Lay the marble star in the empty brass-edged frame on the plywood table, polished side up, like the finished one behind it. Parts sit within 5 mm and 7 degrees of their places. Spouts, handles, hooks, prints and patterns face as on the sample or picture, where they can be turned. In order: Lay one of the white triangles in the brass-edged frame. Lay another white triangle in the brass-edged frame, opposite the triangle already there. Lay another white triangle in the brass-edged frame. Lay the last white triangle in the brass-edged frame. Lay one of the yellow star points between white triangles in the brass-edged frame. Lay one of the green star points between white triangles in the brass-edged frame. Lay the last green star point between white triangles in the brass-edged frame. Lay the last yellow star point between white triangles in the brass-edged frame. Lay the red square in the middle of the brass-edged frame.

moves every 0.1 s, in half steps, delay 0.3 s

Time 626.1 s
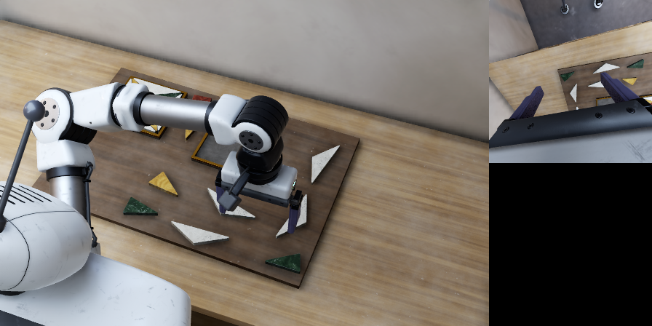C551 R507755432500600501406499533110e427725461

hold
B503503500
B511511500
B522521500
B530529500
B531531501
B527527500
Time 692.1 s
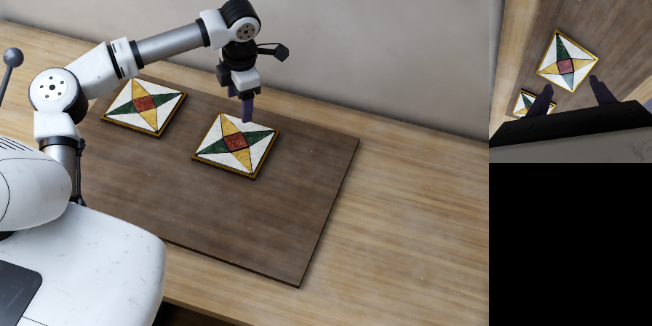C551 R499781523499600500538501407070e418738486

done
